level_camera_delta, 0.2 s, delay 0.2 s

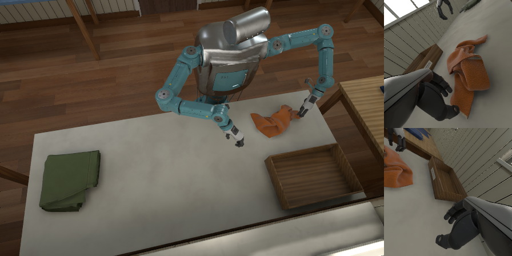R 247 1047 455, 0 100 0, 83 0 -55, 40, tips 15 19 125, 22 74 125, 4 74 125. L 720 1160 708, -4 100 -1, 50 3 87, 33, tips 15 -22 124, 21 -71 125, 4 -71 125. Base. Camera 1208, 2 89 45, 100 -3 0

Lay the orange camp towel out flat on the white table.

R500500500500500500501t500500500i500499500m500500500 L499509495504474497514t500508500i500492500m500491500 B500500500
